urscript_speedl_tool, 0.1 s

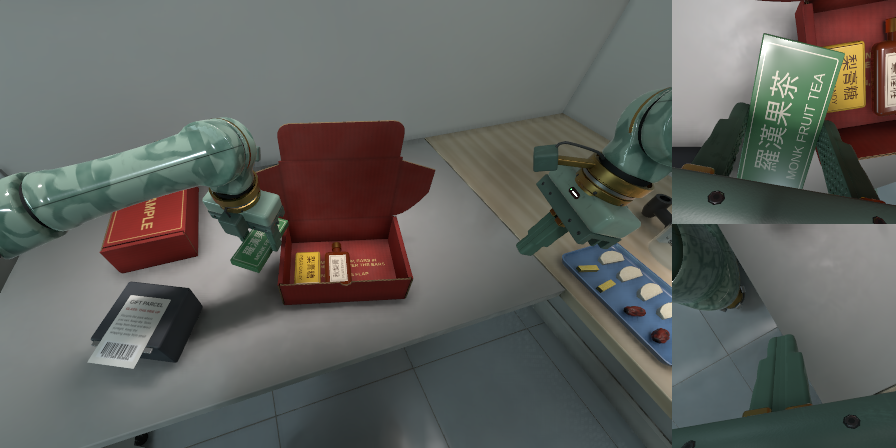R 295 354 274, -26 97 0, 1 0 100, 0. L -140 417 338, 3 99 12, 95 1 -33, 55. Base. Head 0 48. Camera 547, 0 74 67, 100 0 0

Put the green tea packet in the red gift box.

speedl(in_tool([0.000, 0.000, 0.000, 0.00, 0.00, 0.00]), a=5) # right
rq_move(255) # right
speedl(in_tool([0.104, 0.260, 0.005, 0.10, -0.03, -0.44]), a=5) # left
rq_move(132) # left
set_base([0.000, 0.000, 0.00])
set_head([0.00, 0.00])
